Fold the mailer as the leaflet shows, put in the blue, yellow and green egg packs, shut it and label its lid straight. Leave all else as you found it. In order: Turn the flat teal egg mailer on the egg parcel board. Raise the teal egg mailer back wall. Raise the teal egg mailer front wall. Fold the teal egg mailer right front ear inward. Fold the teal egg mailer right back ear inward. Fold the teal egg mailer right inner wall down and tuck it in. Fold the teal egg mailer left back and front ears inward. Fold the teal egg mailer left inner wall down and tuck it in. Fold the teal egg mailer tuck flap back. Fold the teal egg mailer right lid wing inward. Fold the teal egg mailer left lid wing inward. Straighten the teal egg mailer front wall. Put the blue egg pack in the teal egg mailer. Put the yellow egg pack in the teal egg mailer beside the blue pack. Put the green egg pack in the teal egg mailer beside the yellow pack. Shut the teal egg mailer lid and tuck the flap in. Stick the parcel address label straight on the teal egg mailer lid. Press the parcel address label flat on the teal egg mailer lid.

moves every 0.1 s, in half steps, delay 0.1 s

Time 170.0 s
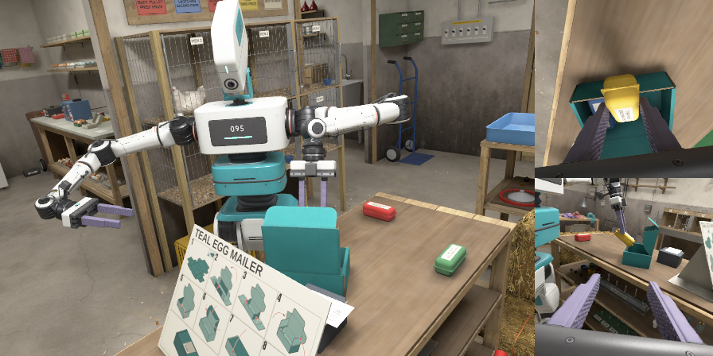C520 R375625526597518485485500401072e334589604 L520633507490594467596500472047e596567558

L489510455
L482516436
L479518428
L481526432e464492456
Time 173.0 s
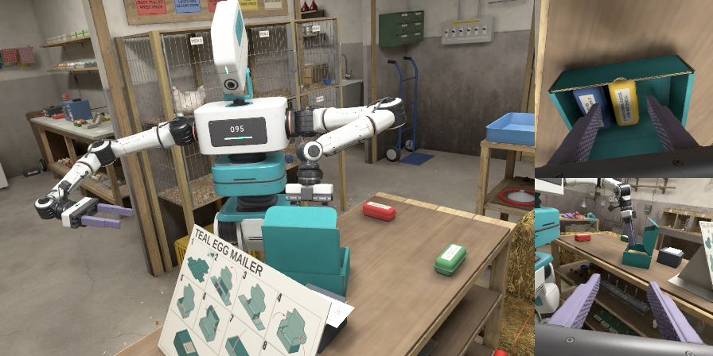C520 R375625526597517485485500401072e334589604 L516641495491594467597501474072e591567550

L565478511515452508500
L580498488519438508500
L587502479519428508500
L591500479519424506500
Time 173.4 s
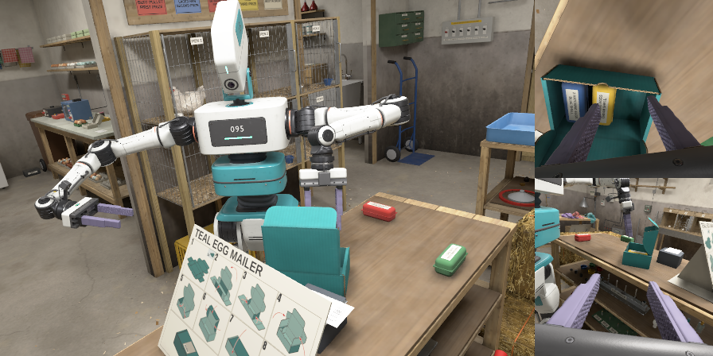C520 R375625526597518485485500401072e334589604 L531637496496597476599507513072e595568557

L592500481518424504500e505500509
L592502481516424502500e503494506
L593500479514424499500
L591498479512424497500
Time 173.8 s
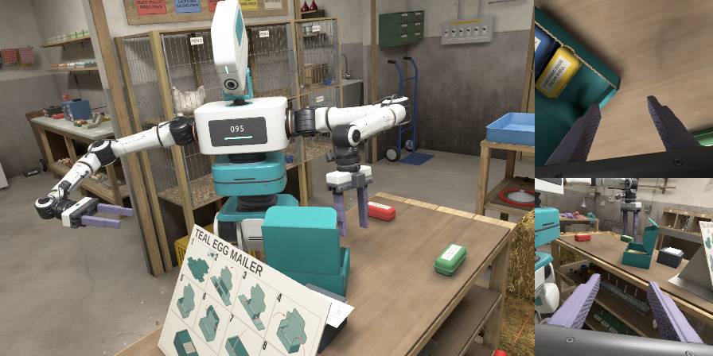C520 R375625527597518485485500401072e334589604 L551637492503599489574505567072e596568558

L591498479511424493500
L592498481509424491500
L592498481507424489500
L591498479505424486500e481490472
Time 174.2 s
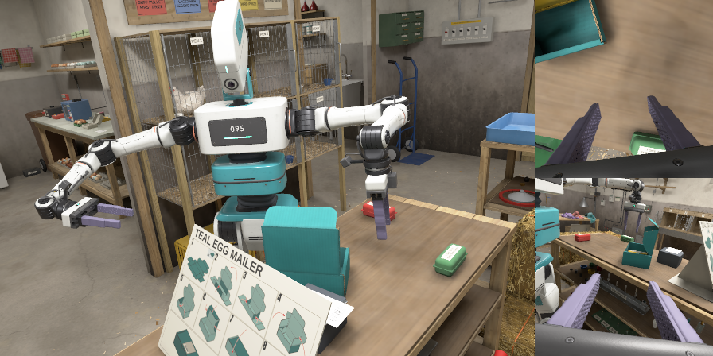C520 R375625526597518485485500401072e334589604 L569636488510600500532497595072e595568556

L591496479506424483500e475484469
L591494479504426480500
L587494479502428480500
L580496482500436480500
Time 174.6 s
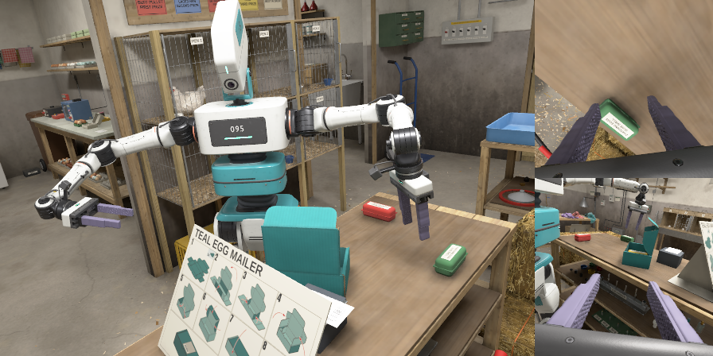C520 R375625526597518485485500401072e334589604 L589635483517598513474492596072e589566548

L568496485500446480500
L554498487500458484500
L539498490499470488500
L525500494499482492500
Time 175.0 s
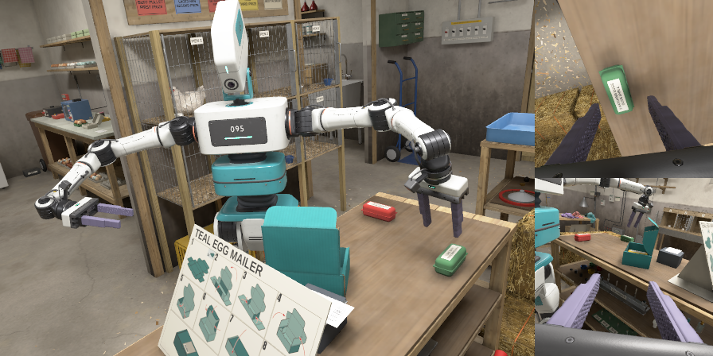C520 R375625526597518485485500401072e334589604 L605635480523595523433498574072e579567538

L510500497498492496500
hold
hold
L506518505
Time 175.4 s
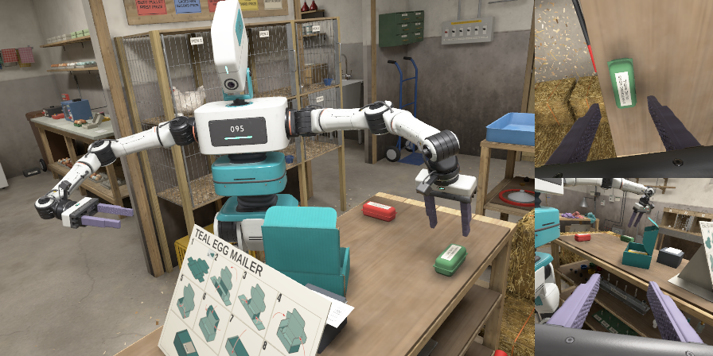C520 R375625527597518485485500401072e334589604 L607635479524594524429500570072e578568537

L509540509
L513562515
L512572517
L511570515
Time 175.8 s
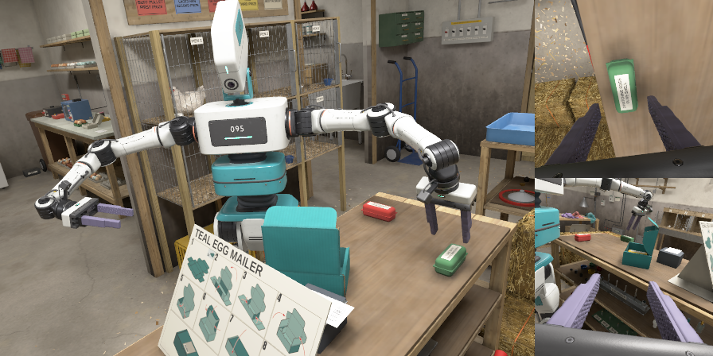C520 R375625526597518485485500401072e334589604 L609645482524594524429500570072e582572539

L507560509
L504548502500500500500
L500538500
L498522500
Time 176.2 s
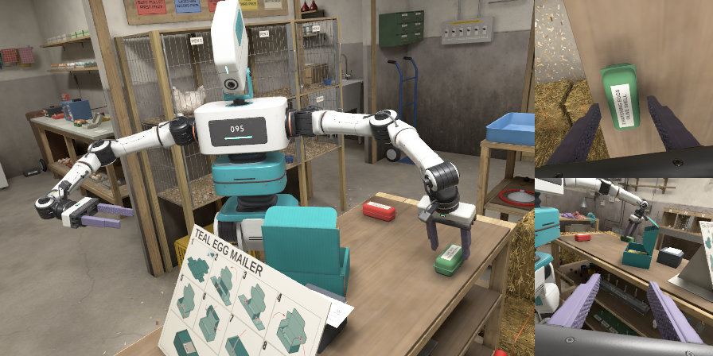C520 R375625526597518485485500401072e334589604 L611656483524594524429500570072e582576539

hold
hold
L502500500500500500497
hold
L500500500
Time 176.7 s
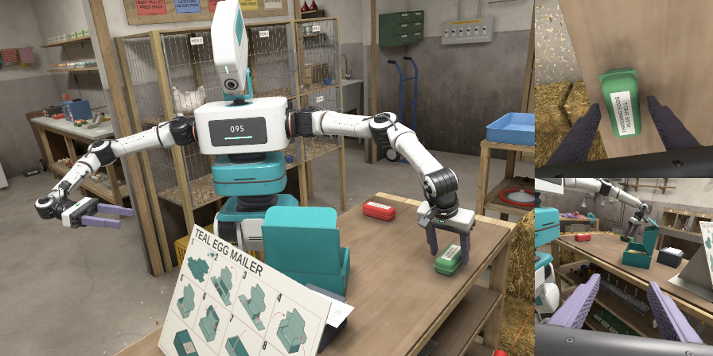C520 R375625526597518485485500401072e334589604 L611659483524594524429500570072e582578539

hold
L500498500500500500497
L500500500
L500500500500500500497
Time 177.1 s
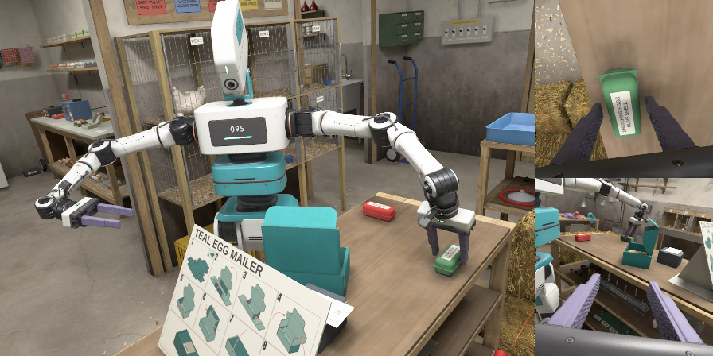C520 R375625526597518485485500401072e334589604 L611659483524594524429500570066e582578539

hold
L500500500500500500497
hold
L500500500500500500497
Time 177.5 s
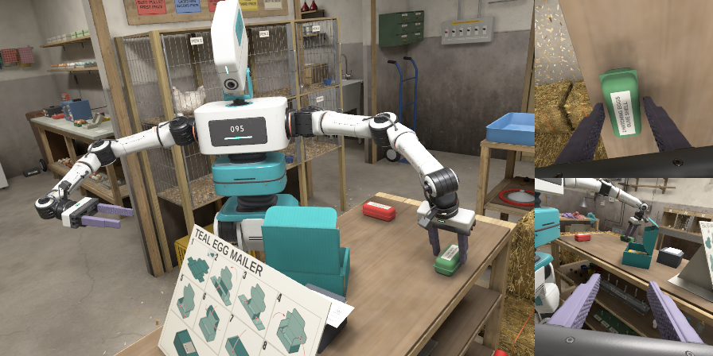C520 R375625526597518485485500401072e334589604 L611659483524594524429500570060e582578539

hold
L500500500500500500497
hold
L500500500500500500497
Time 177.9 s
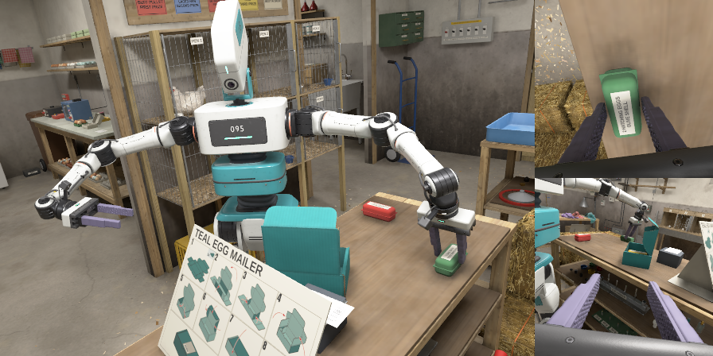C520 R375625526597518485485500401072e334589604 L611659483524594524429500570054e582578539

hold
L500500500500500500497
hold
L500500500500500500497
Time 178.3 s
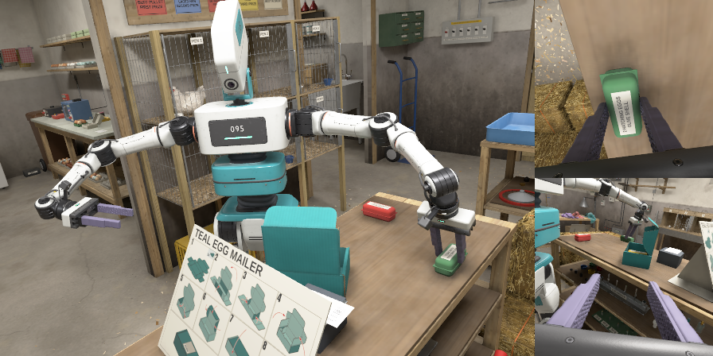C520 R375625526597518485485500401072e334589604 L611659483524594524429500570047e582578539

hold
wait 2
L500478500
L500452502
L496430504500506500500
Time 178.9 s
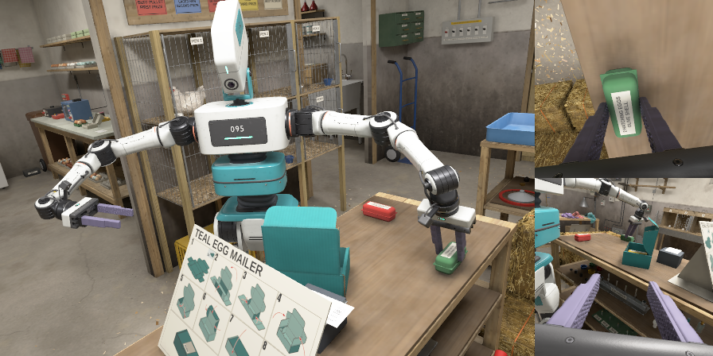C520 R375625526597518485485500401072e334589604 L611654483524594524429500570047e583575540

L489424509500512500500
L478444520500528500500
L465470533502546500500e546476563
L452484541502560500500
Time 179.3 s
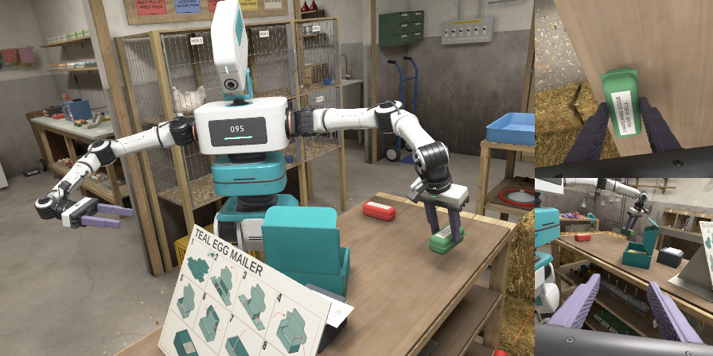C520 R375625526597518485485500401072e334589604 L607642486528594520441500581047e588570546

L441488542500568500500
L433490541500574500500
L428492537502578500500
L423492530502578500500
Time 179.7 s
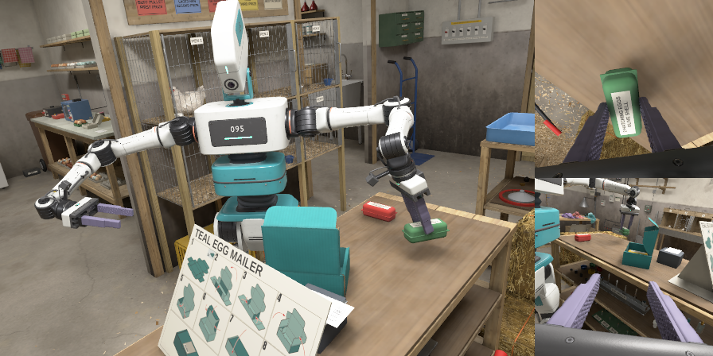C520 R375625527597518485485500401072e334589604 L594640496534594502491501600047e598570562

L419490524502578500500
L416490520502580500500
L412490515502580500500
L408490511502578500500
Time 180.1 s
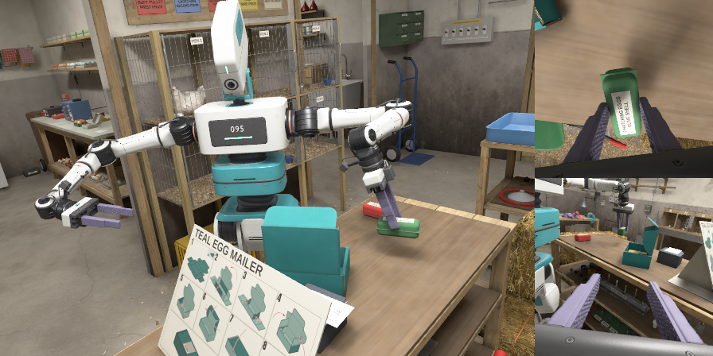C520 R375625526597518485485500401072e334589604 L576638501530594482549501587047e602574571

L405490508502578500500
L401490502502578502500
L400490498502578502500e493482487
L400490496502578500500
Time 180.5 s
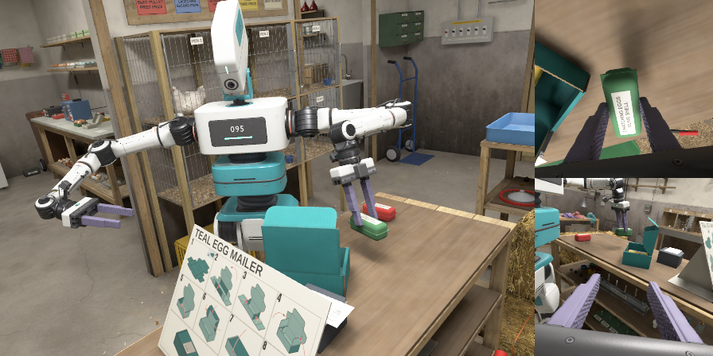C520 R375625527597518485485500401072e334589604 L555635502515594469590500544047e603574572

L402488492500576500500
L412492493500566500500
L426494492500556502500
L444494494500544502500
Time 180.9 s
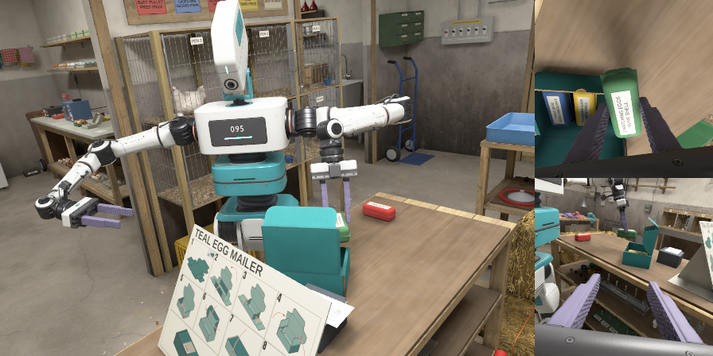C520 R375625526597518485485500401072e334589604 L533633501496594466599500486047e599569564

L460494496500530500500
L476496498500516500500
hold
hold
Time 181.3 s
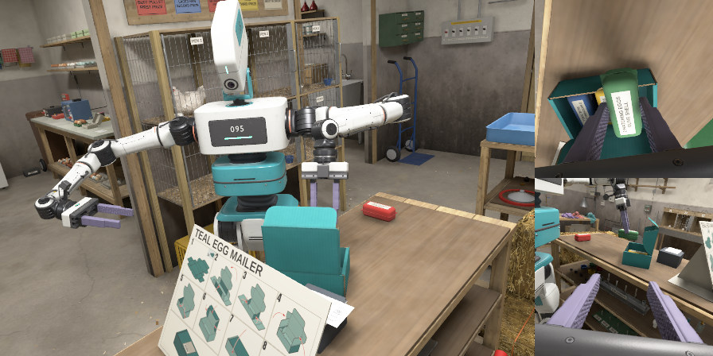C520 R375625526597518485485500401072e334589604 L527633500491594467596500472047e598567561

hold
hold
L499504474
L495508447
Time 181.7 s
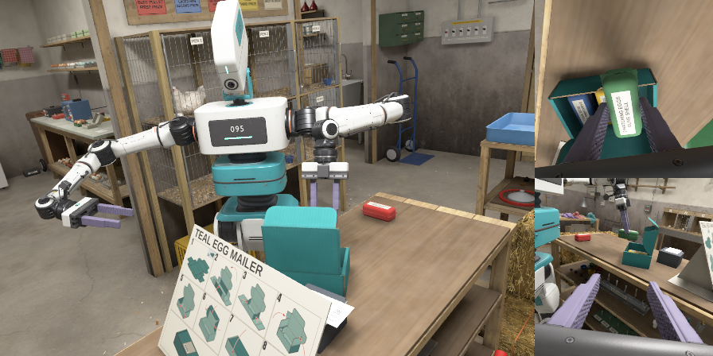C520 R375625527597518485485500401072e334589604 L527633498490594467596500472047e597567560

L493516427e470482455
L492524419e469486453
L498544438e474500461
L504566464e486512476
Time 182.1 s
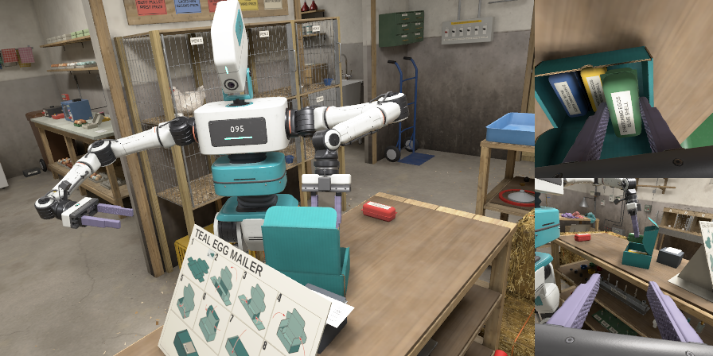C520 R375625526597518485485500401072e334589604 L526639482490594468596500472047e591565551

L508570485e495520487
L509562495e497518492
L504550500
L500540502
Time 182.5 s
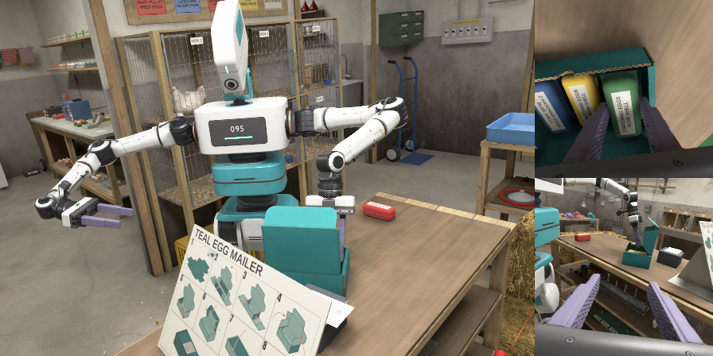C520 R375625526597518485485500401072e334589604 L527652480490594468596500472047e590568548

L494528503
L490516503
L492508503
L496502502
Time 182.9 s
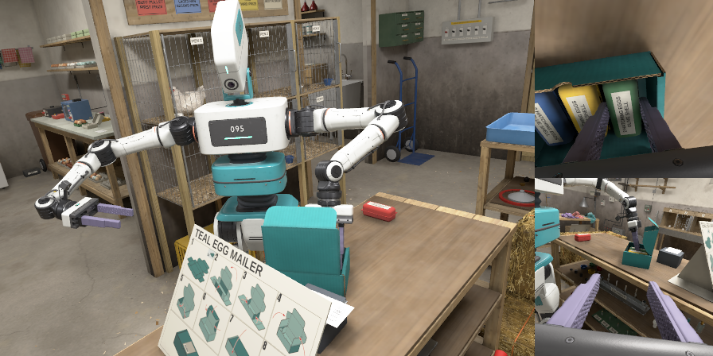C520 R375625526597518485485500401072e334589604 L526658481491594467596500472047e588570547

hold
hold
L500500500500502500505
hold
hold
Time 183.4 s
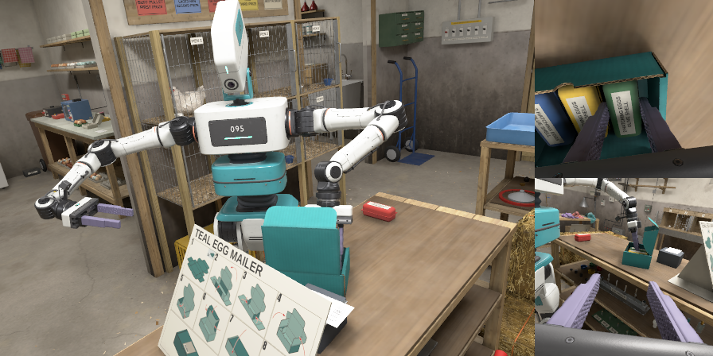C520 R375625526597518485485500401072e334589604 L526658481490594467596500471047e588570546

hold
L500496500
L500476502
L502454504500498500508
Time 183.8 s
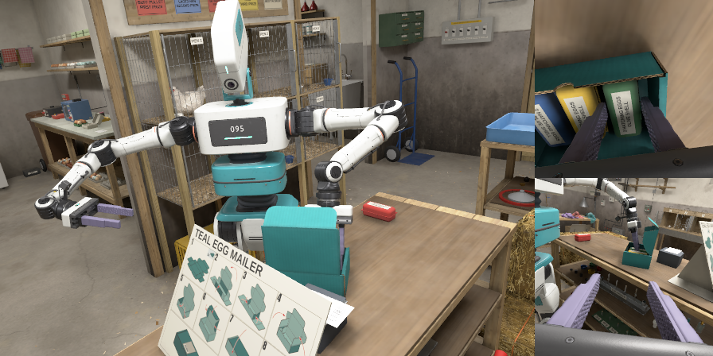C520 R375625526597518485485500401072e334589604 L526657481490594467596500471052e589569547

L504438519
L505430535500500500497
L511424549502492504500
L518426558505482509500
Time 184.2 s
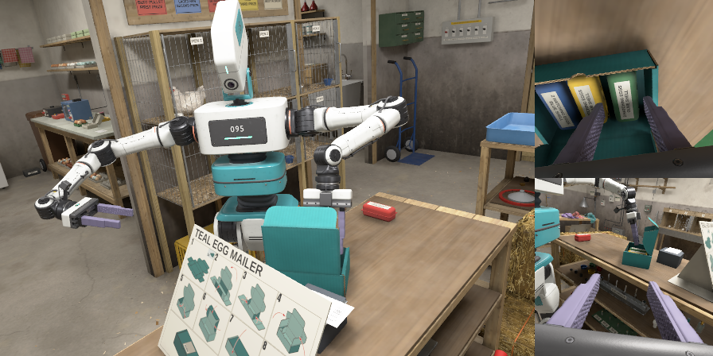C520 R375625526597518485485500401072e334589604 L527643486490594467596501473060e594567554

L527436549511464515500
L535446534516446522497
L540450526519434526500
L542448526519430530500
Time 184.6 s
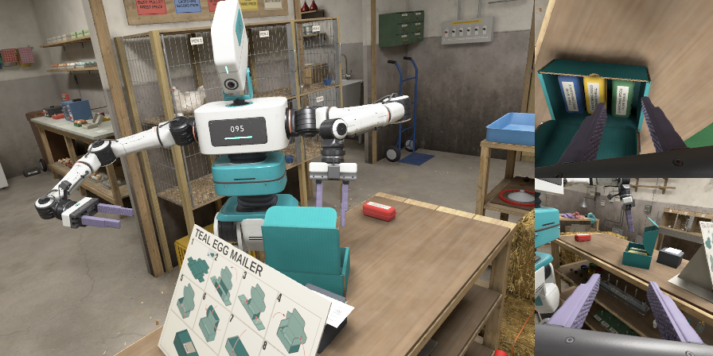C520 R375625527597517485485500401072e334589604 L532630495488595470599512498054e598568563

L538448524521428528500
L534452522523428527500
L527454515524428525500
L523458512524428523500e503492512
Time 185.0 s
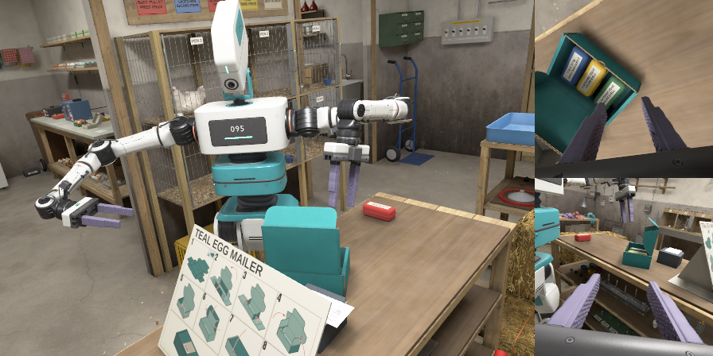C520 R375625526597518485485500401072e334589604 L541618501481596478576529558054e602571571

L521460510526428523500
L519460510526428523500
L513464507528428521500
L506468501530430517500
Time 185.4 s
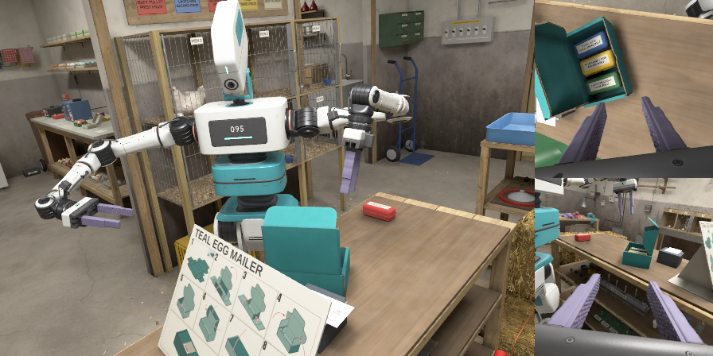C520 R375625527597518485485500401072e334589604 L545610503475595484535525590054e602570572

L502472496531430515500
L500474496531428515500
L498474496531428515500
L495474493533428515500e491478487
